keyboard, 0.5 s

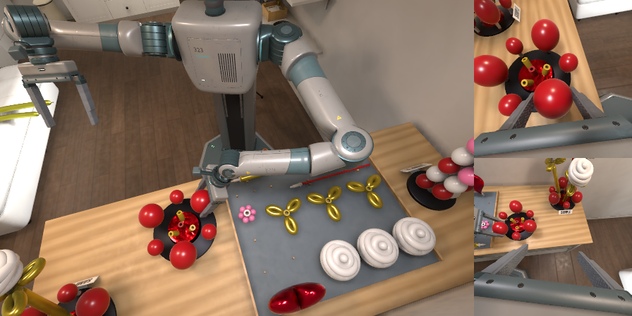R -532 487 446, 1 87 -50, -100 0 -2, 128. L -185 802 296, -50 85 -15, -27 1 96, 88. Base. Camera 882, -5 85 52, 100 6 0

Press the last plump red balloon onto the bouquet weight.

R> w1 L> w1 z24
